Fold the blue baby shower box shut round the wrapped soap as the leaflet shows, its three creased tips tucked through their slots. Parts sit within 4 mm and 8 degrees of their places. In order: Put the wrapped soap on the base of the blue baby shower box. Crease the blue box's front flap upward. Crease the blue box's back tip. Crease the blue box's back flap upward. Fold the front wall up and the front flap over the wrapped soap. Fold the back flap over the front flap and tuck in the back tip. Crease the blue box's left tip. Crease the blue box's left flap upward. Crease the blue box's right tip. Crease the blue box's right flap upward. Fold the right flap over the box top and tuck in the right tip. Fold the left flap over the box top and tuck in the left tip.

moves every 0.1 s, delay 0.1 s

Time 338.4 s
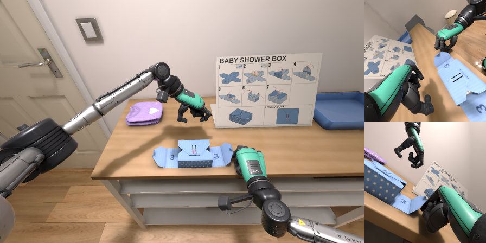C542 R542612326499574567499433574000t521544580i517548624m506543574r490540566l478539560e615568235 L507594353500600500400500499029t516483607i516423608m506456574r490460566l479461560e422559301

R482484500
R481486500
R480488499
R479489499
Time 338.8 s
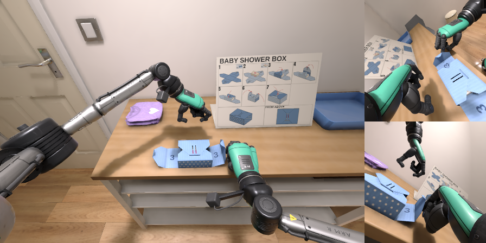C542 R534605326499574567499433574000t521544580i517548624m506543574r490540566l478539560e612569240 L507594353500600500400500499029t516483607i516423608m506456574r490460566l479461560e422559301

R478492499
R478495500e486506516
R478498500
R481499500
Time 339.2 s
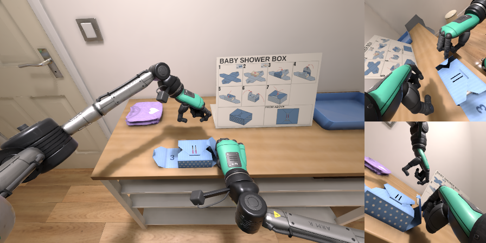C542 R525602326499574567499433574000t521544580i517548625m506543574r490540566l478539560e607572246 L507594353500600500400500499029t516483607i516423608m506456574r490460566l479461560e423559301

R486501500
R493501500
hold
hold
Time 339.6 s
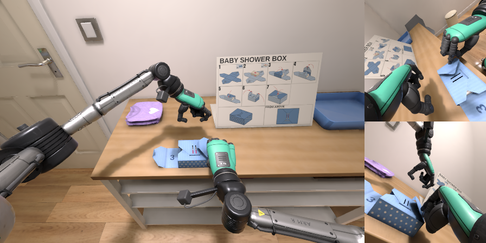C542 R519602326499574567499433574000t521544580i517548625m506543574r490540566l478539560e602575250 L507594353500600500400500499029t516483607i516423608m506456574r490460566l479461560e423559301

R500501500
R499502500
R499502499
hold
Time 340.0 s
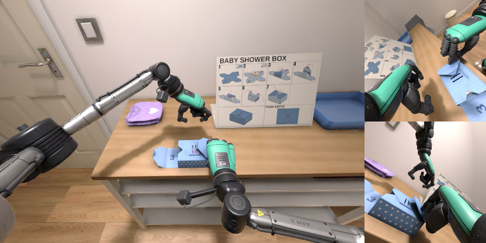C542 R519602326499574567499433574000t521544580i517548625m506543574r490540566l478539560e602575250 L507594353500600500400500499029t516483607i516423608m506456574r490460566l479461560e422559301

R500500500
hold
R500500500
hold
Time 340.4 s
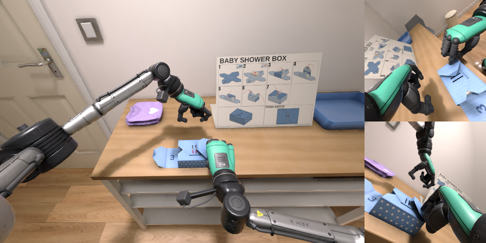C542 R519602326499574567499433574000t521544580i517548625m506543574r490540566l478539560e602575250 L507594353500600500400500499029t516483607i516423608m506456574r490460566l479461560e422559301

R501501500
hold
Ri500499499
hold
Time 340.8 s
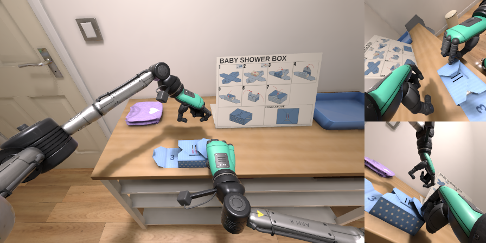C542 R519603326499574567499433574000t521544580i517548624m506543574r490540566l478539560e602575249 L507594353500600500400500499029t516483607i516423608m506456574r490460566l479461560e422559301

Ri500497499
Ri500499500
hold
R500501500i500498499
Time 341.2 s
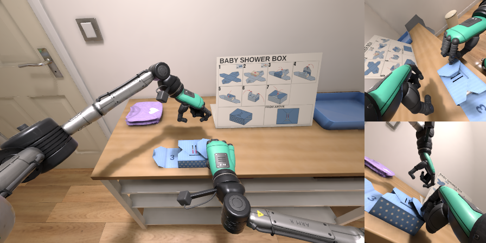C542 R519603326499574567499433574000t521544580i517547624m506543574r490540566l478539560e602575249 L507594353500600500400500499029t516483607i516423608m506456574r490460566l479461560e422559301

hold
R500501499
hold
Ri500498499
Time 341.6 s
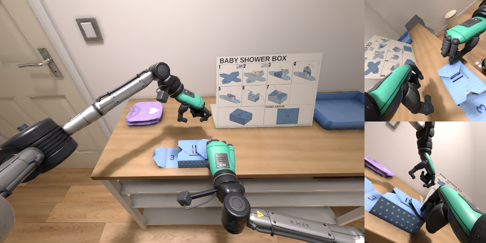C542 R519603326499574567499433574000t521544580i518546623m506543574r490540566l478539560e602575249 L507594353500600500400500499029t516483607i516423608m506456574r490460566l479461560e423559300

R500500500
hold
Ri500498499
hold
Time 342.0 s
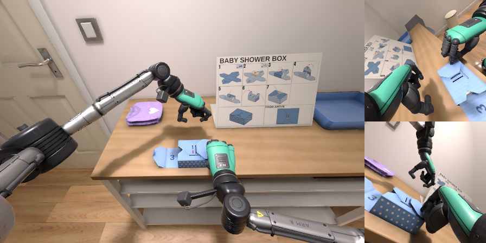C542 R519603326499574567499433574000t521544580i518545623m506543574r490540566l478539560e602575249 L507594353500600500400500499029t516483607i516423608m506456574r490460566l479461560e423559301

R499500500i501497499
hold
R499501500i501496499
R500502500
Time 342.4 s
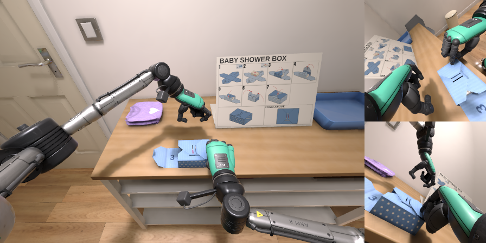C542 R519603326499574567499433574000t521544580i519543622m506543574r490540566l478539560e602575249 L507594353500600500400500499029t516483607i516423608m506456574r490460566l479461560e422559301

hold
Ri500498498
hold
Ri499499499
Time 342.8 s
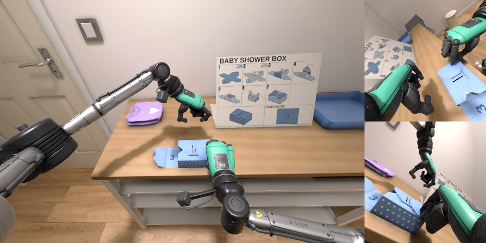C542 R519604326499574567499433574000t521544580i518543622m506543574r490540566l478539560e602575249 L507594353500600500400500499029t516483607i516423608m506456574r490460566l479461560e423559301

Ri500498500
R500501499i500498500
Ri500497499
R501502500i500498499
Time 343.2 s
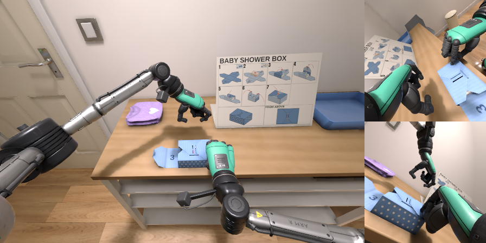C542 R519604326499574567499433574000t521544580i518544623m506543574r490540566l478539560e602576249 L507594353500600500400500499029t516483607i516423608m506456574r490460566l479461560e423559301

hold
Ri500499499
hold
hold
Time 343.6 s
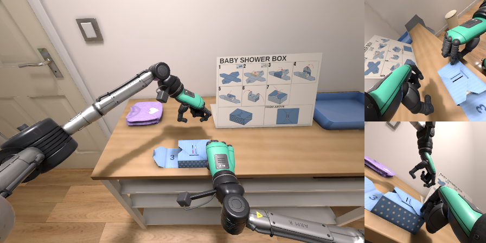C542 R519604326499574567499433574000t521544580i518544623m506543574r490540566l478539560e602576249 L507594353500600500400500499029t516483607i516423608m506456574r490460566l479461560e423559301

R499497500i500498499
R497493498
R487489493i500497499e493500508
R475488487i500501501e484505513
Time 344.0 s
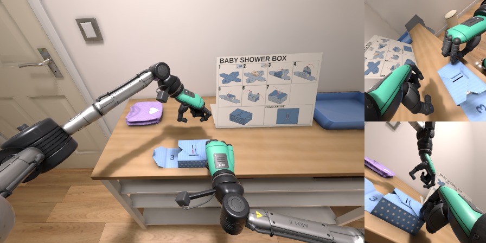C542 R517601325499574567499433574000t521544580i518542622m506543574r490540566l478539560e600576250 L507594353500600500400500499029t516483607i516423608m506456574r490460566l479461560e422559300

R462491480i499503502e472513515
R454496476e462519515
R451501478i499503501e456519514
R452506484i500502501e455517512
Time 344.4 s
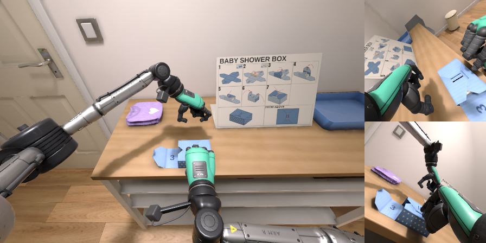C542 R499600316499574567499433574000t521544580i518546624m506543574r490540566l478539560e586582257 L507594353500600500400500499029t516483607i516423608m506456574r490460566l479461560e423559301

R454511491e455515509
R456515497i500501500e457513507
R457517500e458510504
R459517502e460507502
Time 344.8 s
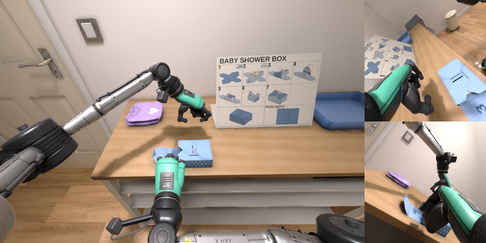C542 R482604313500574568499432574000t521544580i518547624m506543574r490540566l478539560e571587259 L507594353500600500400500500029t516483607i516423608m506456574r490460566l479461560e423559301

R465516509e466504501
R473514517e472505497
R483512523e480509491
R491510524e487511488
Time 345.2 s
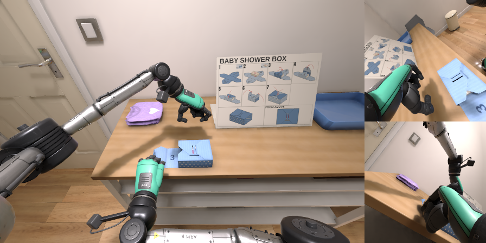C542 R468611318500574568499432574000t521544580i517548624m506543574r490540566l478539560e556590259 L507594353500600500400500499029t516483607i516423608m506456574r490460566l479461560e423559301

R497508519e494507492
R501504513
R502501507
hold
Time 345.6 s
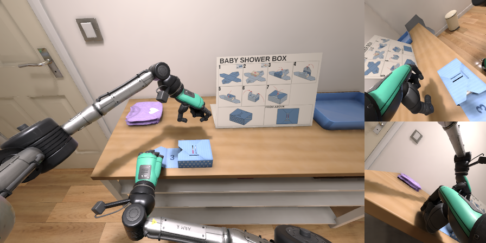C542 R467614325499574567499433574000t521544580i517548624m506543574r490540566l478539560e552592256 L507594353500600500400500500029t516483607i516423608m506456574r490460566l479461560e423559301

hold
hold
R505499500
R510499500
R515496500
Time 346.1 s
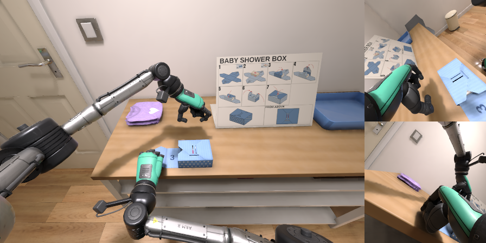C542 R468614326499574567499433574000t521544580i517548624m506543574r490540566l478539560e554592256 L507594353500600500400500499029t516483607i516423608m506456574r490460566l479461560e423559301

R517492500
R517487500i499503501
R516483500
R516482500
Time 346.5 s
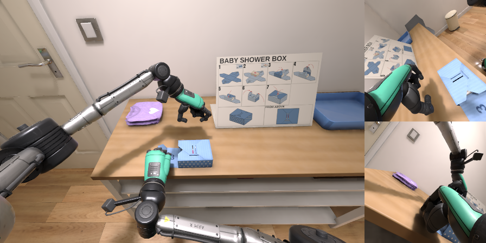C542 R475610326499574567499433574000t521544580i517549625m506543574r490540566l478539560e561592256 L507594353500600500400500499029t516483607i516423608m506456574r490460566l479461560e422559301

R516483500i500502501
R518485500e518494502
R520488499e520494501
R522491500i500497499e521496499
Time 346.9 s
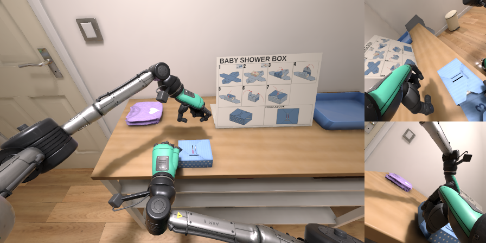C542 R481604326499574567499433574000t521544580i517552626m506543574r490540566l478539560e566591257 L507594353500600500400500499029t516483607i516423608m506456574r490460566l479461560e423559301

R522494500e521497497
R523496500i500497499
R522498500i500498499
R518501500i500498499
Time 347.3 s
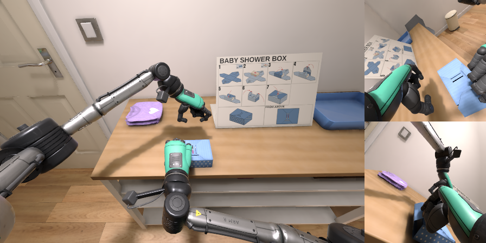C542 R492601326499574567499433574000t521544580i517549625m506543574r490540566l478539560e578589255 L507594353500600500400500499029t516483607i516423608m506456574r490460566l479461560e422559300

R513502500i500498499
hold
Ri500499500
R500500499
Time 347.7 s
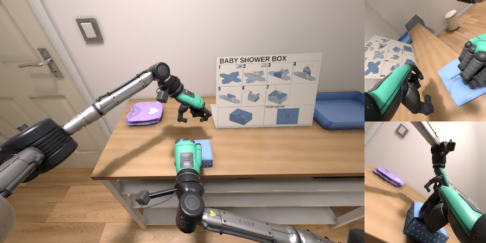C542 R497601326499574567499433574000t521544580i517547624m506543574r490540566l478539560e581588253 L507594353500600500400500499029t516483607i516423608m506456574r490460566l479461560e422559301

hold
hold
R501501500i500501500
hold
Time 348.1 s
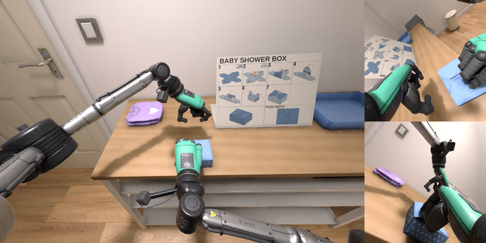C542 R497601326499574567499433574000t521544580i517547624m506543574r490540566l478539560e581588253 L507594353500600500400500499029t516483607i516423608m506456574r490460566l479461560e422559301

R501501500i500499500
Ri500502501
hold
Ri500500499
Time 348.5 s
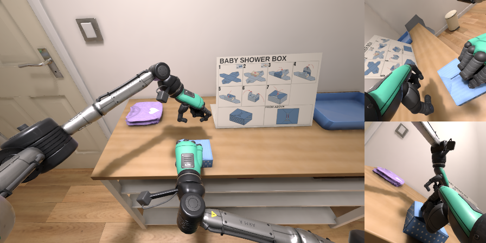C542 R497602326499574567499433574000t521544580i517549625m506543574r490540566l478539560e581588253 L507594353500600500400500499029t516483607i516423608m506456574r490460566l479461560e423559301

Ri500499499
R500500500i500498499
R499501500i500499500
Ri500500501
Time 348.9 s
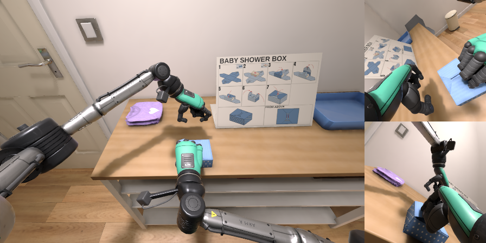C542 R497602326499574567499433574000t521544580i517548624m506543574r490540566l478539560e581589253 L507594353500600500400500499029t516483607i516423608m506456574r490460566l479461560e423559301

Ri500499500
R499500500i500498499
Ri500499499
hold
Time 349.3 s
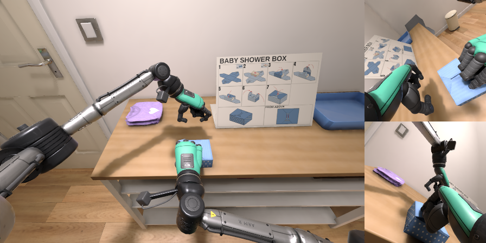C542 R497602326499574567499433574000t521544580i518546624m506543574r490540566l478539560e581589253 L507594353500600500400500499029t516483607i516423608m506456574r490460566l479461560e423559301

hold
hold
R499499500
Ri500502500
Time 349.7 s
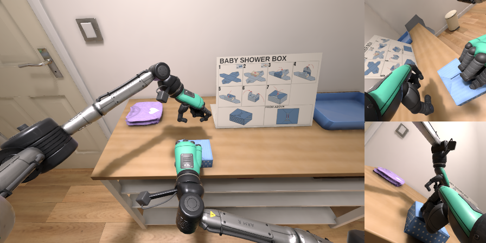C542 R496602326499574567499433574000t521544580i518545624m506543574r490540566l478539560e581589253 L507594353500600500400500499029t516483607i516423608m506456574r490460566l479461560e423559301

hold
Ri499503500
R500500499
Ri499503501
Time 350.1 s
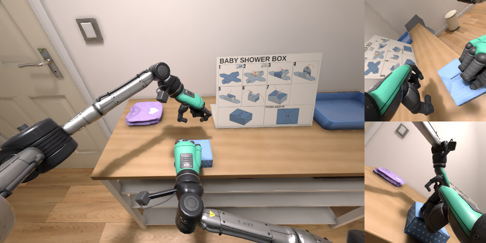C542 R496602326499574567499433574000t521544580i518546624m506543574r490540566l478539560e580589253 L507594353500600500400500499029t516483607i516423608m506456574r490460566l479461560e423559301

Ri499503501
R499500500i499504501
hold
Ri499504501
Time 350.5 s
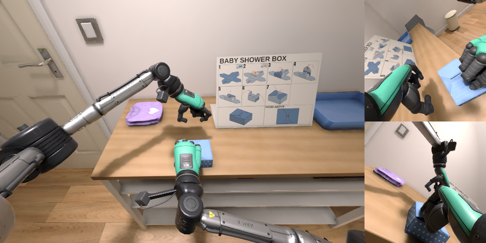C542 R496602326499574567499433574000t521544580i517547624m506543574r490540566l478539560e580589253 L507594353500600500400500499029t516483607i516423608m506456574r490460566l479461560e423559301

hold
Ri499505501
hold
Ri499505501
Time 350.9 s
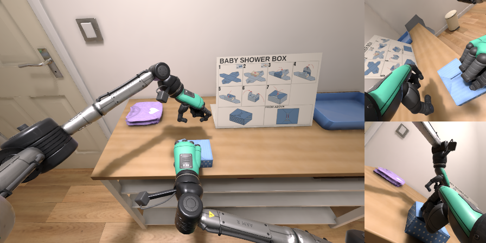C542 R496602326499574567499433574000t521544580i517548624m506543574r490540566l478539560e580589253 L507594353500600500400500499029t516483607i516423608m506456574r490460566l479461560e423559301

hold
R500500500
Ri499505501
R499501500
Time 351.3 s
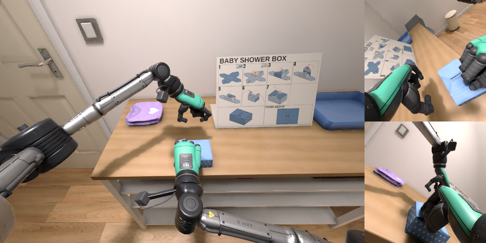C542 R496602326499574567499433574000t521544580i517548625m506543574r490540566l478539560e580589253 L507594353500600500400500499029t516483607i516423608m506456574r490460566l479461560e423559301

hold
Ri499505501
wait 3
R499499500
hold
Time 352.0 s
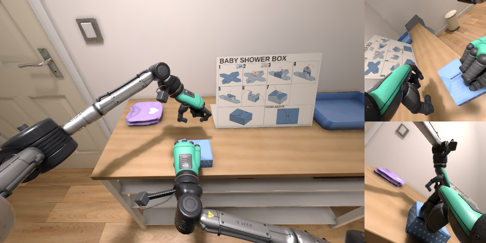C542 R496603326499574567499433574000t521544580i517549625m506543574r490540566l478539560e580589253 L507594353500600500400500499029t516483607i516423608m506456574r490460566l479461560e423559301

hold
R500500500
R500501500
R499501500
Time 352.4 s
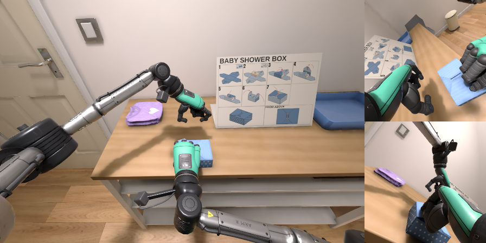C542 R495602326499574567499433574000t521544580i517549625m506543574r490540566l478539560e580589253 L507594353500600500400500499029t516483607i516423608m506456574r490460566l479461560e423559301

R499501500
hold
R500501499
hold
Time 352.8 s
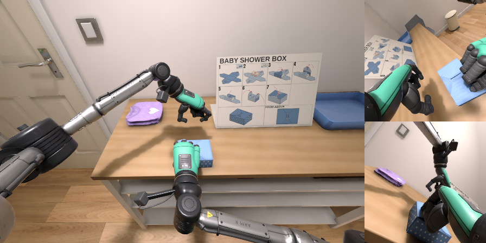C542 R495603326499574567499433574000t521544580i517549625m506543574r490540566l478539560e579589253 L507594353500600500400500499029t516483607i516423608m506456574r490460566l479461560e423559301

R500500500
hold
hold
R500500500
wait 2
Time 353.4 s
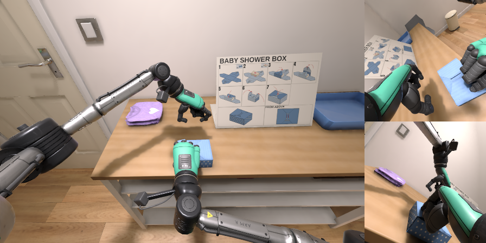C542 R495603326499574567499433574000t521544580i517549625m506543574r490540566l478539560e579589253 L507594353500600500400500499029t516483607i516423608m506456574r490460566l479461560e423559301

R500501500
Ri499503501
hold
Ri500502501
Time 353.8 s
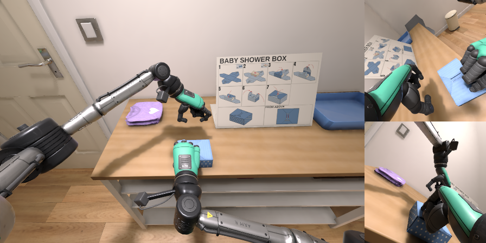C542 R495603326499574567499433574000t521544580i517551626m506543574r490540566l478539560e579589253 L507594353500600500400500499029t516483607i516423608m506456574r490460566l479461560e423559301

hold
hold
R500501500
Ri499500500
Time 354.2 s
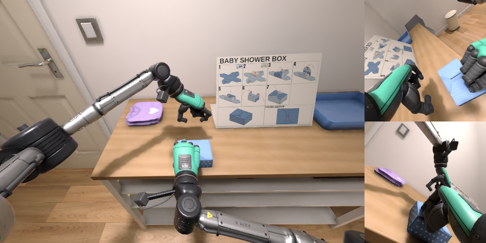C542 R495603326499574567499433574000t521544580i517552626m506543574r490540566l478539560e579589253 L507594353500600500400500499029t516483607i516423608m506456574r490460566l479461560e423559301

Ri499499500
hold
Ri500498499
hold
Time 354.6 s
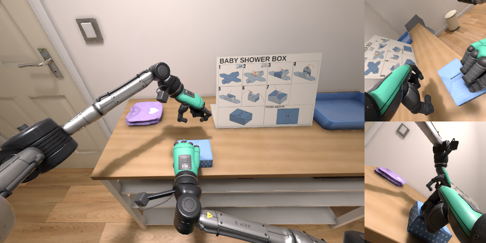C542 R495604326499574567499433574000t521544580i517551625m506543574r490540566l478539560e579589253 L507594353500600500400500499029t516483607i516423608m506456574r490460566l479461560e423559301

Ri500498499
R500500499i500497499
Ri500496499
hold
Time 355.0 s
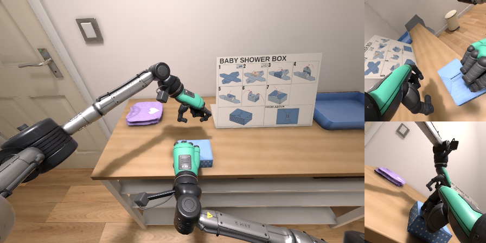C542 R495604326499574567499433574000t521544580i517549625m506543574r490540566l478539560e579589253 L507594353500600500400500499029t516483607i516423608m506456574r490460566l479461560e423559301

Ri501494498
Ri501496499
Ri500497499
Ri500498499
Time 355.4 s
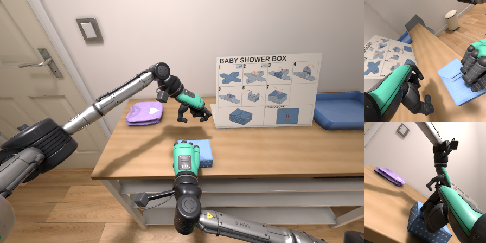C542 R495604326499574567499433574000t521544580i517547624m506543574r490540566l478539560e579589253 L507594353500600500400500499029t516483607i516423608m506456574r490460566l479461560e423559301

R501500500i500499500
R501501500
hold
R500501500
R500501500i500499500
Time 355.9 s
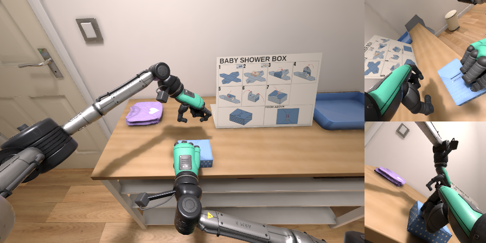C542 R495604326499574567499433574000t521544580i517547624m506543574r490540566l478539560e580589253 L507594353500600500400500499029t516483607i516423608m506456574r490460566l479461560e423559301

hold
Ri500499500
hold
hold
R500501500
R500502500
hold
Ri500499500
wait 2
R500500501
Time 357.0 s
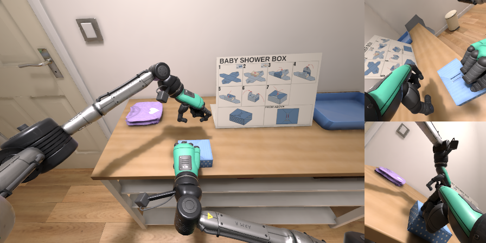C542 R495604326499574567499433574000t521544580i517548625m506543574r490540566l478539560e579590253 L507594353500600500400500499029t516483607i516423608m506456574r490460566l479461560e423559301

R500499501e501497503
R500498500
R500497500
Ri500501500
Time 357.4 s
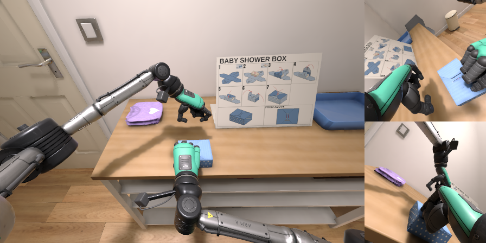C542 R495603326499574567499433574000t521544580i517547624m506543574r490540566l478539560e580589253 L507594353500600500400500499029t516483607i516423608m506456574r490460566l479461560e423559301

hold
hold
hold
R504498501i500502501
R509497502
